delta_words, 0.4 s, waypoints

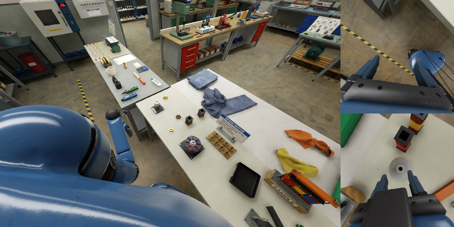R 782 758 -221, 43 90 -8, -19 0 -98, 56. L -329 731 409, -2 100 6, 88 5 -47, 94. Base. Camera 862, 0 78 62, 100 0 0

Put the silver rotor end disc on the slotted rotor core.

R right 3 down 37 near 1 tipright 1 L left 1 B500500501
